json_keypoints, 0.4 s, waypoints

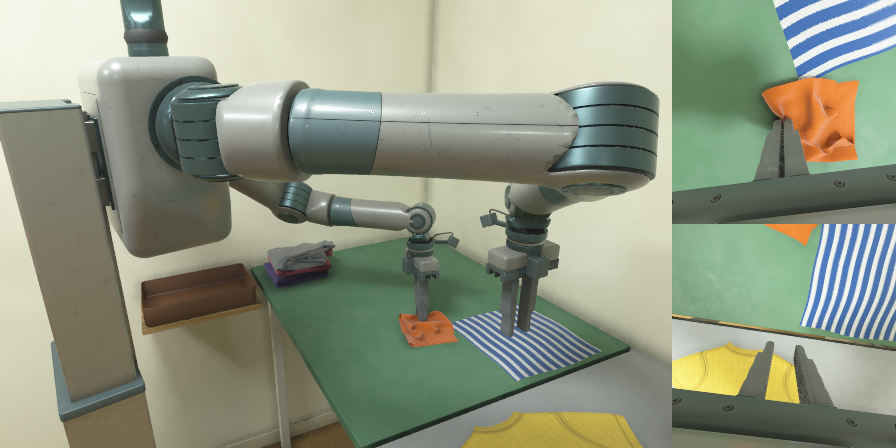R 570 -366 932, 0 0 -100, 98 -18 0, 30. L 621 -63 795, -5 -11 -99, -38 -92 12, 3. Base. Camera -124 -812 1414, 52 79 -33, 83 -55 -3
{"right": {"points": [570.1, -366.5, 1051.8, 545.9, -361.5, 931.8, 594.8, -370.4, 931.9]}, "left": {"points": [626.4, -49.7, 914.0, 616.6, -73.8, 796.3, 625.3, -53.0, 793.5]}, "base": [0.0, 0.0, 0.000]}

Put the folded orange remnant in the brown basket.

{"left": {"points": [592.7, -55.9, 1050.2, 593.0, -55.4, 929.8, 603.0, -38.2, 931.6]}, "base": [0.0, 0.1, 0.000]}
